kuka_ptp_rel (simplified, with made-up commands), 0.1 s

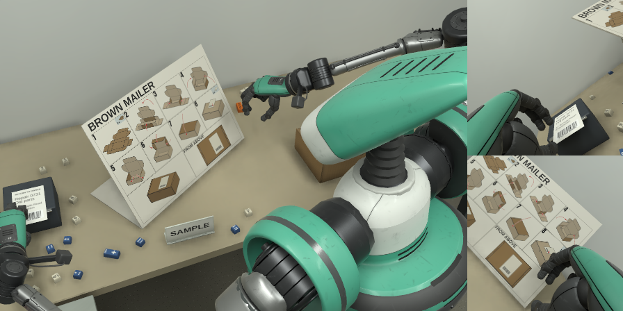R joints 139 63 -144 121 49 -24 60, 536 -185 145, 25 13 -96, 86 42 28, 30, tips 15 24 124, 24 69 125, 6 70 125, -10 40 66, -22 39 60. L joints 25 50 2 75 105 -43 -61, 628 448 123, 58 -25 -78, -71 32 -63, 23, tips 14 -28 124, 24 -66 125, 6 -66 125, -10 -40 66, -21 -39 60. Torso joints 230. Base. Camera -246 612 1089, 52 -48 -70, -68 -74 0

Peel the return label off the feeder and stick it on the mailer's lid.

R: GRIP(30.3)
L: PTP_REL {A1 0.10, A2 -4.35, A3 2.96, A4 -2.49, A5 3.12, A6 -1.45, A7 -7.49}
